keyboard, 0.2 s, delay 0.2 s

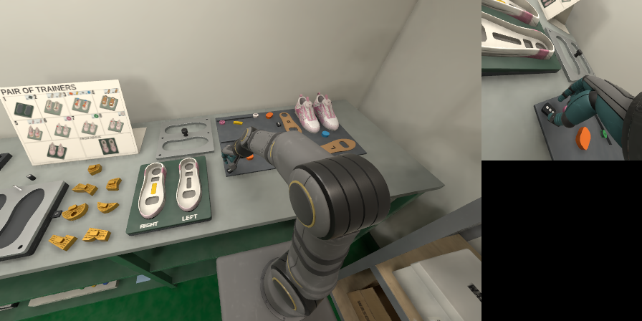R -42 526 450, 0 100 -1, -67 0 74, 18, tips 13 18 105, 13 61 106, 5 36 62. Base. Head -12 48. Camera 1390, 0 74 67, 100 0 0

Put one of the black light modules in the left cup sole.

> f12
